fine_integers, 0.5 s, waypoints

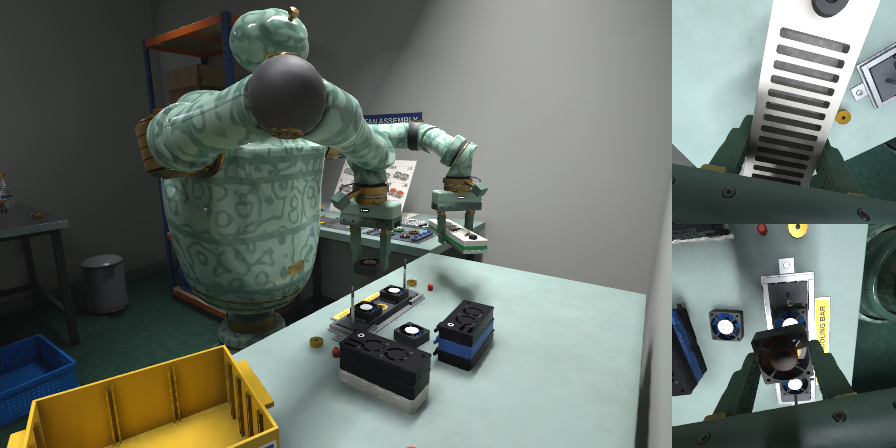R 357 -25 938, 0 1 -100, -100 1 0, 49. L 448 274 926, 1 -1 -100, -81 -59 0, 56. Base. Camera 671 -682 1179, -50 84 -22, 86 51 -1
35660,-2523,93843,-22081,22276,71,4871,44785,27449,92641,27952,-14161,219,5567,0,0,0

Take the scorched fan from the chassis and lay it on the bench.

36008,-21503,93852,-26394,16988,-89,3622,44762,27431,92768,27966,-14198,230,4213,20,-15,2
